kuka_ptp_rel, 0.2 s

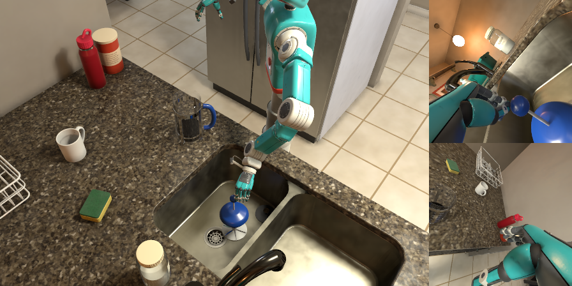R joints 131 25 -80 109 -85 99 -95, 287 -14 1276, 0 0 -100, 100 0 0, 63, tips 10 -8 81, 14 69 82, 3 70 83, -8 70 80, -19 69 68. L joints 42 79 -99 91 -6 -64 144, 243 459 907, 20 37 -91, -41 -81 -42, 0, tips 9 -31 81, 13 -34 83, 2 -31 83, -9 -29 81, -18 -31 73. Torso joints 476. Camera 365 1153 1993, -5 -65 -76, -100 9 -1

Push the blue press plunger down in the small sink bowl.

L: PTP_REL {A1 0.28, A2 1.03, A3 0.26, A4 1.36, A5 0.17, A6 -0.29, A7 -0.62}
L: SET_thumb({thumb_x 1.2, thumb_y -3.1, thumb_z -2.1})
L: SET_index({index_x 0.1, index_y 1.5, index_z -0.2})
L: SET_middle({middle_x 0.0, middle_y 0.1, middle_z 0.2})
L: SET_ring({ring_x -0.2, ring_y -1.4, ring_z -0.7})
